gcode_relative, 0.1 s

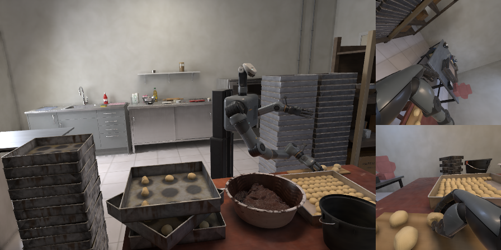R 573 81 34, 65 25 -72, 51 -85 16, 21, tips 18 31 122, 25 67 124, 6 70 124, -13 40 61. L 435 352 386, 87 -50 2, -47 -80 37, 96, tips 17 13 122, 29 -106 123, 6 -107 125, -18 -107 121. Base. Camera 658 -1586 722, -56 80 -23, 83 56 -4

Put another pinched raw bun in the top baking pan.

T1 G91 G1 X0.3 Y-0.4 Z5.5 A0.6 B0.2 C-0.5 S19.4
T1 M100 (thumb) -0.6 -1.6 0.0
T1 M100 (ring) 0.0 0.9 -0.5
